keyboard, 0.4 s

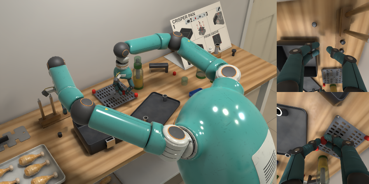R -87 969 1212, 0 100 -1, -94 1 34, 9, tips 0 -13 145, 12 12 146, -12 13 146. L -346 948 1069, 0 100 -1, -48 1 88, 18, tips 0 18 146, 12 -17 146, -12 -17 146. Base. Camera 1068, -1 63 78, 100 2 0

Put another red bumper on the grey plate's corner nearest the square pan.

R> a58 f27 s27 x9 L> x1
